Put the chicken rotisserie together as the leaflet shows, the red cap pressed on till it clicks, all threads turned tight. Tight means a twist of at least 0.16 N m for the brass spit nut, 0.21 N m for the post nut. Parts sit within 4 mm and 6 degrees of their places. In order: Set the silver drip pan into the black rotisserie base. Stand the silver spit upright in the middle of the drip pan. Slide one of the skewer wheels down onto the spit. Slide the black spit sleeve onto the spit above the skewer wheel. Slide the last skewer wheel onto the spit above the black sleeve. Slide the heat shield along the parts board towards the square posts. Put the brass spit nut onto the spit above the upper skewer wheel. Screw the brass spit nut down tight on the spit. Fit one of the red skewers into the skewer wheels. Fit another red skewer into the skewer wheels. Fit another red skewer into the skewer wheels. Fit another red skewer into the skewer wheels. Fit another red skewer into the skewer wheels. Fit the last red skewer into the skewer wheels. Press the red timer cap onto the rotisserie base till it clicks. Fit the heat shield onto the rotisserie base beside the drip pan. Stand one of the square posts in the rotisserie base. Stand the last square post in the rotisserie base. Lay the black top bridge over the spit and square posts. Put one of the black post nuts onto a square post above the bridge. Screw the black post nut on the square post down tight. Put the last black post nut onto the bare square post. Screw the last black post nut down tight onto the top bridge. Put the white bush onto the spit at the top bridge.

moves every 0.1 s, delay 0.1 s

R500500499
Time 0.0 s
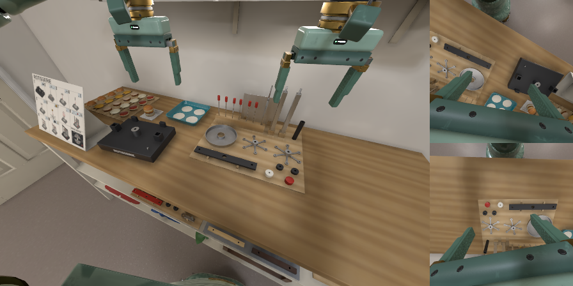C544 R548539324500600500401500517110e598498273 L461537349500600500402500517110e408503303 E509544

L495498505
L487496513
L476498520
L465503524
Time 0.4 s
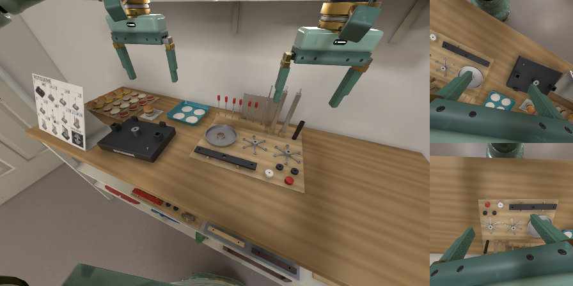C544 R548539324500600500401500517110e598498273 L457536353500600500402500517110e408503304 E509544

L456511521
L452519514
L451523506
L450524501
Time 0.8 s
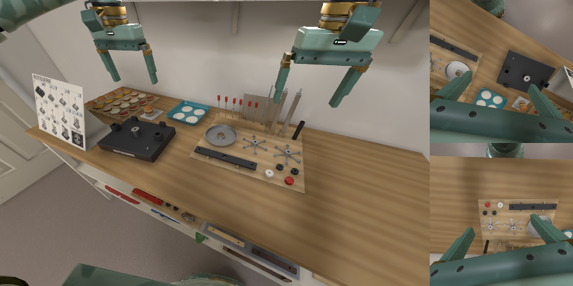C544 R548539324500600500401500517110e598498273 L439542361501600500402501517110e402509303 E509544

L450522497
R500499500 L449519494
L448514492
L447511491
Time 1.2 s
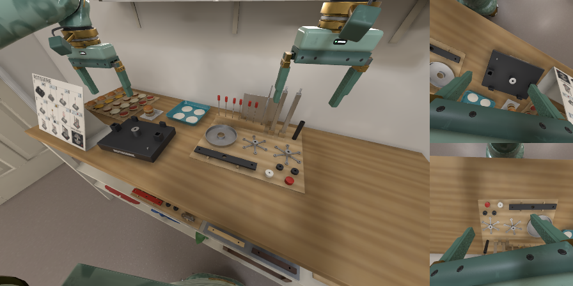C544 R548539324500600500401500517110e598498273 L417551360501600500402501517110e389517298 E509544

L446506491
L445501491
L446496492
L446491493500499501500
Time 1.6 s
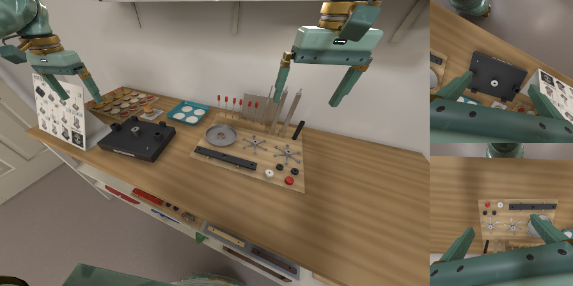C544 R548539324500600500401500517110e598498273 L393553357501600500401501517110e379522290 E509544

L450488494
L455487495
L464487496
L475490498
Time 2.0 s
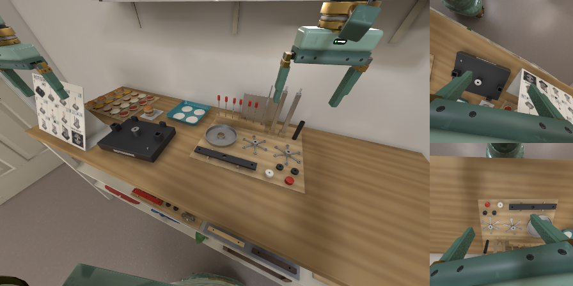C544 R548539324500600500401500517110e598498273 L372548355501600500401501516110e377522288 E509544

L486493499
hold
hold
hold
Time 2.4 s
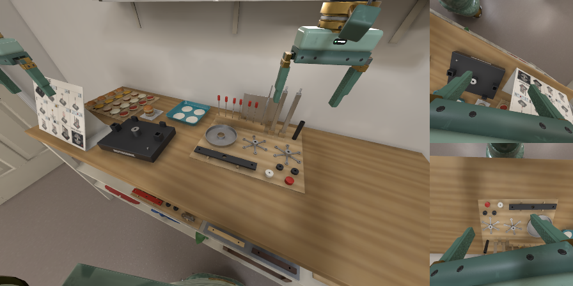C544 R548539324500600500401500517110e598498273 L367546355500600500401500517110e379520289 E509544

hold
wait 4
R499500499500499501500
R496502499500498503500
R493505499500497505500
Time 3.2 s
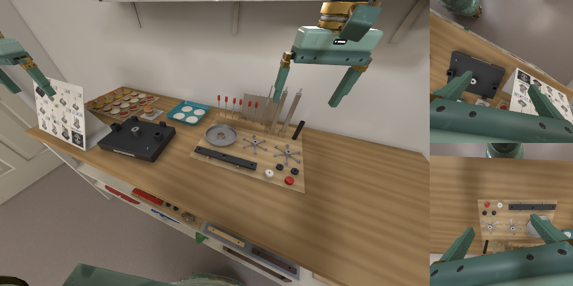C544 R547539324499600500401499516110e598499273 L367546355500600500401500516110e379520289 E509544

R489507499499496508500e504506501
R484509498499495511500e505507501 L500499500
R479509497499494514500e507510502
R475509496499494518500e509513502 L500499499
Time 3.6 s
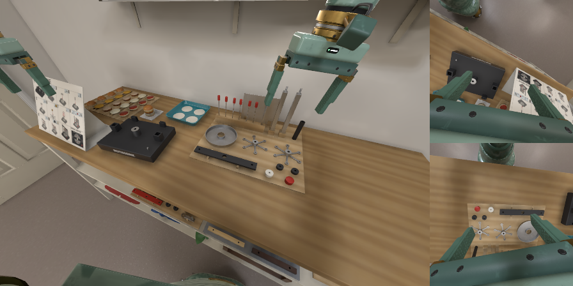C544 R542543324486599498401486509110e600501274 L367546355500600500401500516110e379520289 E509544

R470507495499494521500e510516502
R467504494498495524500e512519501
R464499493498497528500e513523502
R463493493497500531500e514523500
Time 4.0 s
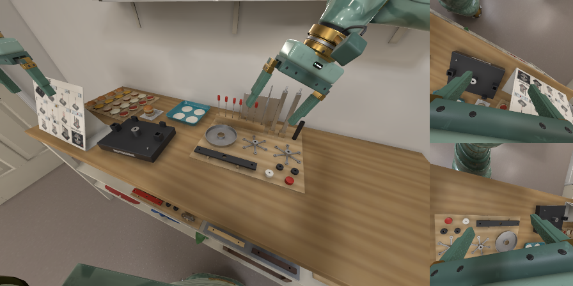C544 R528545322456589494410456502110e604508275 L367546355500600500401500516110e379520289 E509544

R463486494496502533500e514524499
R466479497495506535500e515528498
R471472501493510537500e515527496
R479466507490513537500e515528495
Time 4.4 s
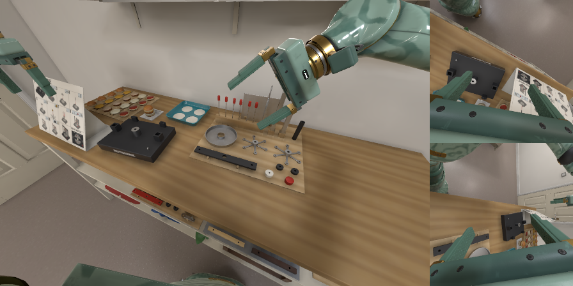C544 R513539320418558493442419510110e609518275 L367546355500600500401500516110e379520289 E509544

R489463514488517537500e515530493
R500465522485521536500e516531490
R512469530482524534500e515527488
R523477536479526531500e514527487
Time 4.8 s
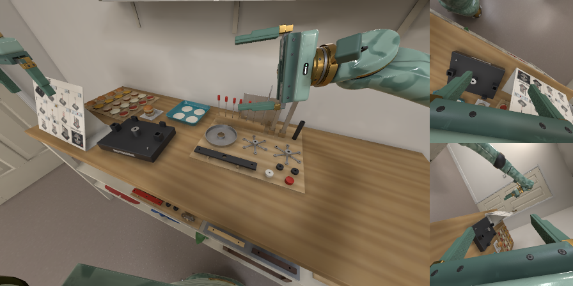C544 R509524327401509512496407535110e615530272 L367546355500600500401500516110e379520289 E509544

R532490540477528528500e513528486
R540504541474530525500e513527484
R547519539471530521500
R550534534469529516500
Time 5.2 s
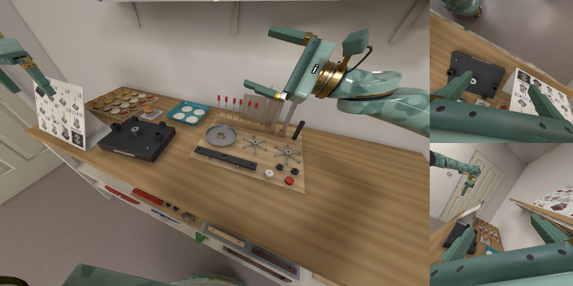C544 R524522344417484553549432555110e621540266 L367546355500600500401500516110e379520289 E509544

R550545526469527513500e510520481
R548556517468526510500e509520481
R545564506467523506500e508517481
R541566495467520503500e508513481
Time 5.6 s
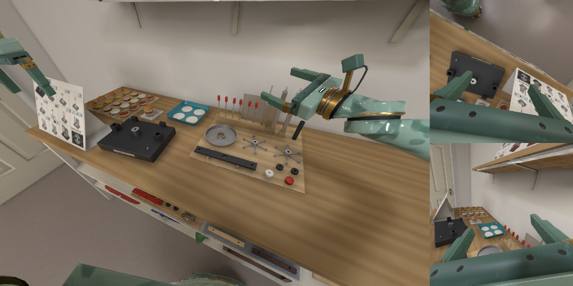C544 R545542354446504584580470553110e625549258 L367546355500600500401500516110e379520289 E509544

R536566485468518500500e507511482
R532563477470515498500e506509483
R527558471472512497500e505507485
R523552467474510496500e504505487
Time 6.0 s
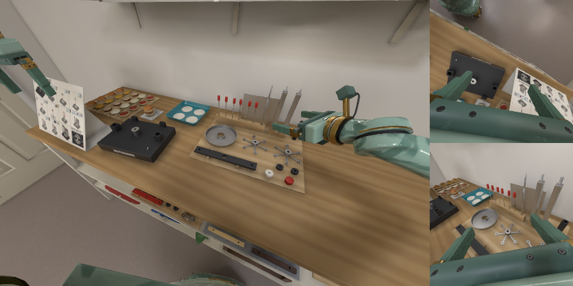C544 R560570347467543584591492540110e628554250 L367546355500600500401500516110e379520289 E509544

R519544466476507495500e504504488
R516537467479505496500e503503489
R513530470482504496500e502502492
R510523473486503496500e502502493
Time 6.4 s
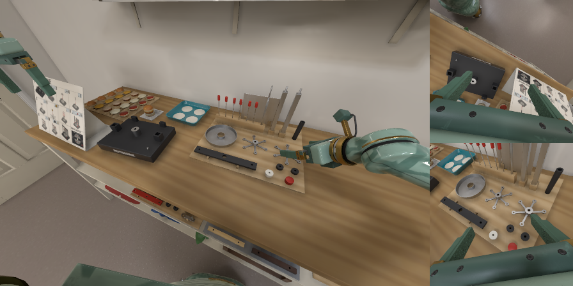C544 R567588333478570568595499532110e630556244 L367546355500600500401500516110e379520289 E509544

R508518478489502497500e501503494
R506512484492501498500
R503506491495500498500
R501502496
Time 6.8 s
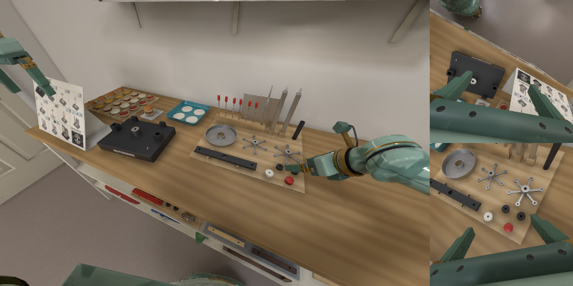C544 R570595324482580557595500530110e631556241 L367546355500600500401500516110e379520289 E509544

R500500499499500500500
hold
hold
hold
hold
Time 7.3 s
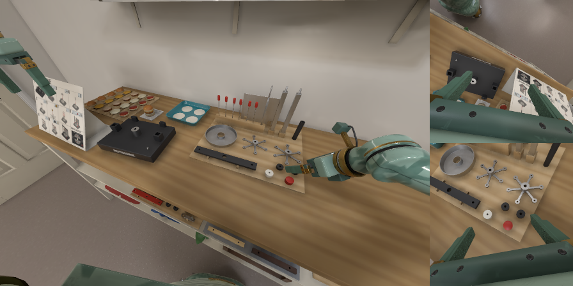C544 R571595324482581556595500530110e631556241 L367546355500600500401500516110e379520289 E509544

B502503501
B505509502
B510516503
B514523505
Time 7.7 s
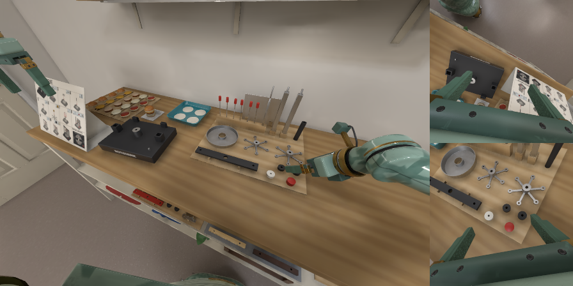C544 R570595324482581556595500530110e631556241 L367546355500600500401499516110e379520289 E509544

B518530506
B521535507
L499500500 B524540508
B526543509
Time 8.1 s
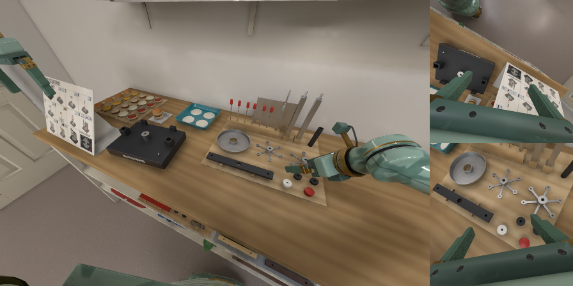C544 R570595324482581556595500530110e632556239 L367546355500600500401500516110e381520288 E509544

B527545509
B527546510
B527546510
B526545509
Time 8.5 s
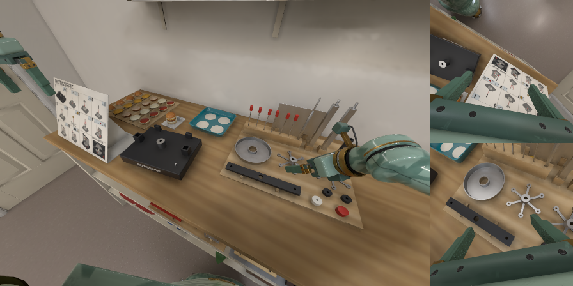C544 R570595324482581556595500530110e633556238 L367546355500600500401500516110e381520287 E509544

B525542509
B523538508
B520533507
B516527506
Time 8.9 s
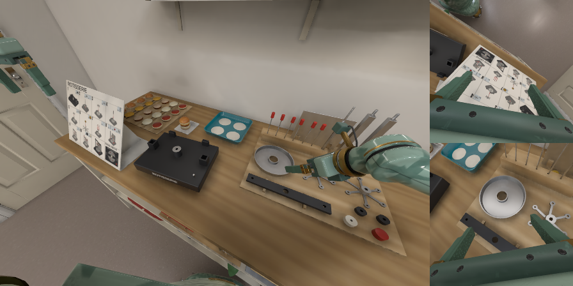C544 R571595324482581556595500530110e633556239 L367546355500600500401500516110e381520287 E509544

B512521504
B509514503
B504506501
hold
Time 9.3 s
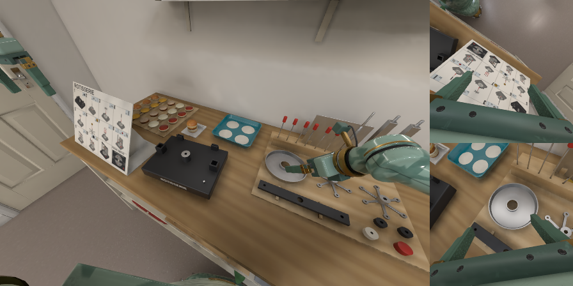C544 R571595324482581556595500530110e632556240 L367546355500600500401500516110e380520288 E509544

hold
hold
hold
hold
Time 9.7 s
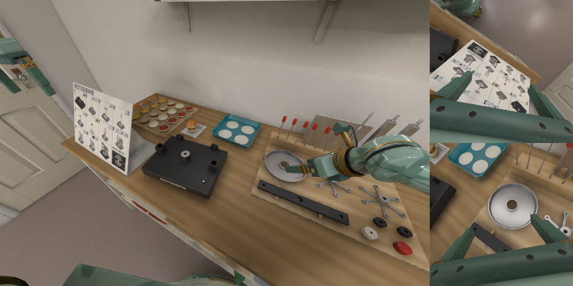C544 R570595324482581556595500530110e631556241 L367546355500600500401500516110e379520289 E509544

hold
hold
E495499
E474496
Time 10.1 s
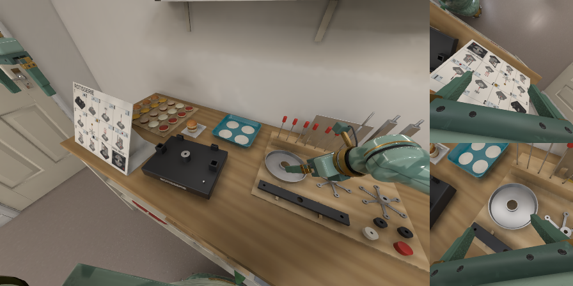C544 R570595324482581556595500530110e631556241 L367546355500600500401500516110e379520289 E509544

E442491
E413486
E398483
E404484
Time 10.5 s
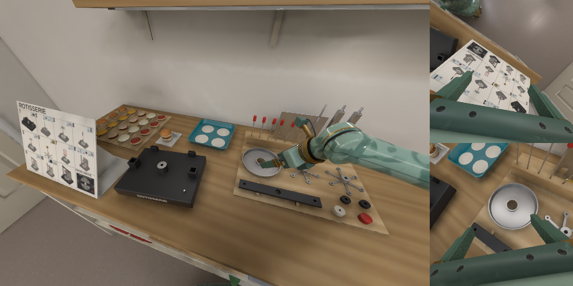C542 R545596338469581550585500552110e624557273 L340547318500600500400500492110e368521257 E495542

E430488
hold
hold
hold
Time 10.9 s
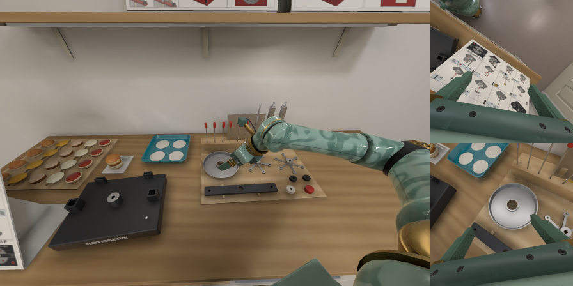C539 R512597347456581539566500575110e606558307 L322548269500600500407500463110e366522218 E478539

hold
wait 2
R501501501
R502506507
R503513515500500500460
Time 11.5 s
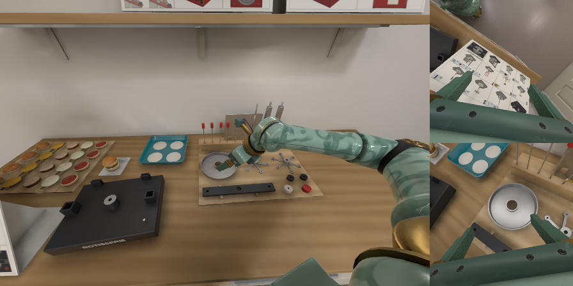C539 R511598348455581539566500576110e606558308 L321548267500600500407500462110e366522217 E477539

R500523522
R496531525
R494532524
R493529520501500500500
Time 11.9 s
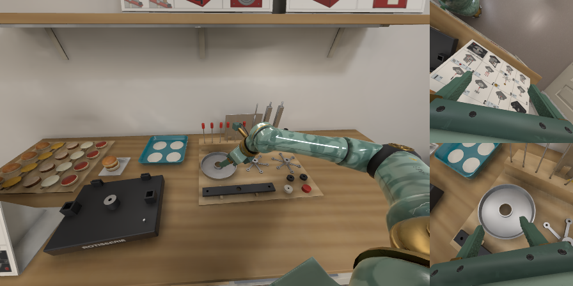C539 R510608357455581538565500576070e603562309 L321548267500600500407500462110e366522217 E477539

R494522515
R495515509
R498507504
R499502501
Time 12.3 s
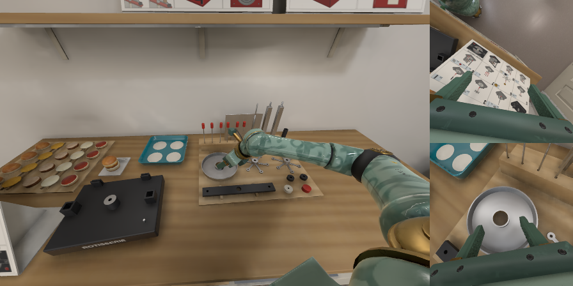C539 R508617363455581539565500576070e598568311 L321548267500600500407500462110e366522217 E477539

hold
hold
R507499492
R513499484
